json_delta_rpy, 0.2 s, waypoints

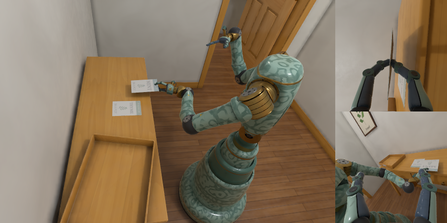R 344 -107 286, 11 99 -7, 92 -13 -36, 83, tips 0 -50 96, 0 49 97. L 527 101 54, 93 35 0, -1 0 -100, 0, tips 0 3 96, 0 -4 96. Camera 34 823 779, 33 -61 -72, -80 -58 12

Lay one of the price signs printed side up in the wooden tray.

{"right": {"position": {"x": 0.1, "y": 0.0, "z": 0.0}, "rotation": {"roll": 0.0, "pitch": -0.1, "yaw": 0.0}}, "left": {"position": {"x": -1.9, "y": 2.5, "z": 25.1}, "rotation": {"roll": -0.3, "pitch": 0.8, "yaw": 0.1}, "thumb": {"thumb_x": 0.0, "thumb_y": -11.9, "thumb_z": -7.1}, "index": {"index_x": 0.0, "index_y": 19.1, "index_z": -11.5}}}
